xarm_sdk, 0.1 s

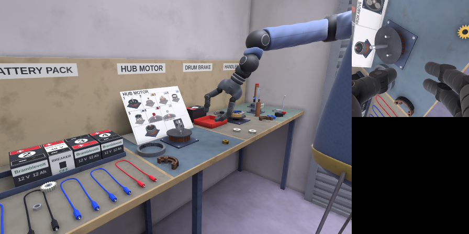R 680 91 175, 37 39 -84, -59 -60 -54, 43, tips 0 -34 176, 15 32 178, -15 32 178. Base. Camera -87 535 386, 92 -31 -25, -33 -95 -2
arm.set_servo_cartesian([679.6, 91.1, 175.2, -147.2, 0.4, -43.9])
arm.set_gripper_position(241)
arm.move_thumb(0.0, -33.5, 176.3)
arm.move_index(15.2, 32.1, 178.1)
arm.move_middle(-15.2, 32.1, 178.1)
base.move(0.0, 0.0, 0.0)

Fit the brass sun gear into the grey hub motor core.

arm.set_servo_cartesian([684.0, 70.5, 157.2, -155.3, 2.3, -49.1])
arm.set_gripper_position(243)
arm.move_thumb(0.0, -33.6, 176.2)
arm.move_index(15.2, 32.9, 178.1)
arm.move_middle(-15.2, 32.9, 178.1)
